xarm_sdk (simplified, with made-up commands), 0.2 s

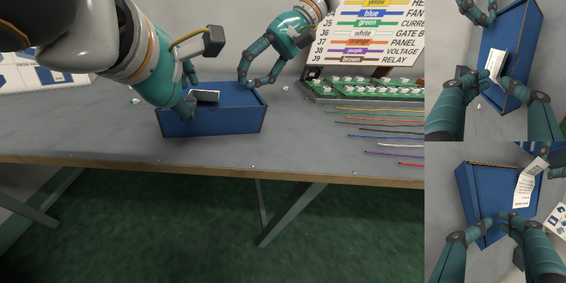R 557 -88 898, -4 61 -79, -6 79 61, 8, tips 0 -13 145, 12 12 147, -12 12 147. L 458 44 913, 79 -20 -57, -61 -20 -77, 18, tips 0 18 144, 12 -17 146, -12 -17 147. Base. Head 0 42. Camera 191 0 1024, 74 0 -67, 0 -100 0
right.set_servo_cartesian([556.6, -88.1, 898.2, 142.1, 0.0, -176.0])
right.set_gripper_position(52)
right.move_thumb(0.0, -12.9, 145.3)
right.move_index(11.5, 11.7, 146.9)
right.move_middle(-11.5, 12.3, 146.6)
left.set_servo_cartesian([457.5, 44.2, 913.4, -126.6, -16.1, -92.3])
left.set_gripper_position(123)
left.move_thumb(0.0, 18.5, 144.0)
left.move_index(11.5, -17.1, 146.4)
left.move_middle(-11.5, -16.5, 146.6)
base.move(0.0, 0.0, 0.0)
head.move(0.0, 42.0)

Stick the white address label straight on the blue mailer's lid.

right.set_servo_cartesian([556.8, -89.2, 895.4, 142.2, -0.2, -176.0])
right.set_gripper_position(94)
right.move_thumb(0.0, -18.8, 148.0)
right.move_index(11.5, 12.2, 146.7)
right.move_middle(-11.5, 12.8, 147.1)
left.set_servo_cartesian([458.2, 40.6, 913.3, -125.3, -12.2, -100.3])
left.set_gripper_position(213)
left.move_thumb(0.0, 28.9, 146.1)
left.move_index(11.5, -20.2, 146.5)
left.move_middle(-11.5, -20.1, 146.6)
head.move(0.1, 42.0)
